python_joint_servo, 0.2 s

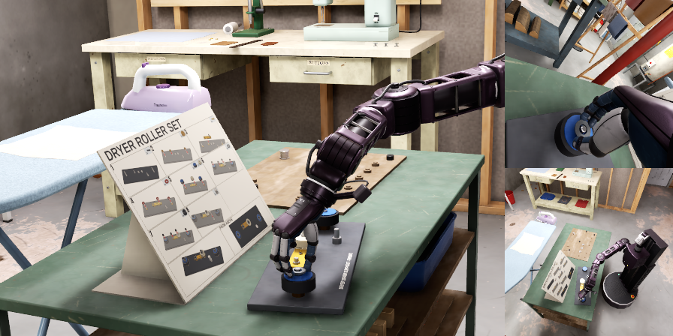R joints 85 -6 -93 47 62 -57 47, 644 127 65, 0 0 -100, 97 26 0, 22, tips 13 20 105, 20 55 106, 5 54 106, -8 34 51, -18 34 46. Torso joints 536. Base. Camera 984 1396 609, -20 -94 -27, -97 22 -5
arm.servo_j([1.481, -0.105, -1.626, 0.815, 1.077, -0.986, 0.820])
arm.gripper.move(0.022)
arm.move_thumb(0.013, 0.020, 0.105)
arm.move_index(0.020, 0.055, 0.106)
arm.move_middle(0.005, 0.054, 0.106)
arm.move_ring(-0.008, 0.034, 0.051)
arm.move_little(-0.018, 0.034, 0.046)
torso.move(0.536)
base.move(0.000, 0.000, 0.000)

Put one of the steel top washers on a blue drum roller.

arm.servo_j([1.481, -0.105, -1.626, 0.814, 1.077, -0.985, 0.820])
arm.gripper.move(0.037)
arm.move_thumb(0.013, 0.010, 0.104)
arm.move_index(0.020, 0.066, 0.105)
arm.move_middle(0.005, 0.067, 0.105)
arm.move_ring(-0.008, 0.034, 0.052)
arm.move_little(-0.018, 0.034, 0.047)
